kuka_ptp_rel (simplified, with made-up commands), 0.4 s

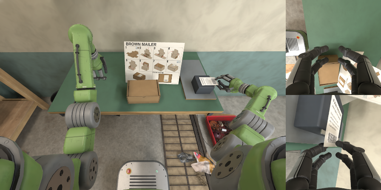R joints 49 38 27 19 90 -88 -62, 659 -536 97, 81 39 -44, 40 19 90, 10, tips 18 -13 146, 18 13 146, -18 14 147, -18 -13 147. L joints 5 13 74 41 76 -165 -107, 594 236 219, 17 0 -99, 98 3 17, 25, tips 19 21 147, 18 -20 146, -18 -20 146, -18 20 146. Torso joints 657. Base. Head 0 54. Camera 107 -2 694, 58 0 -81, 0 -100 0

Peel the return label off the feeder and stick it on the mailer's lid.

R: GRIP(0.0)
R: SET_thumb({thumb_x 0.0, thumb_y 6.8, thumb_z 0.2})
R: SET_index({index_x 0.0, index_y -5.9, index_z 0.3})
R: SET_middle({middle_x 0.0, middle_y -5.6, middle_z 0.1})
R: SET_ring({ring_x 0.0, ring_y 5.6, ring_z 0.3})
L: GRIP(25.6)
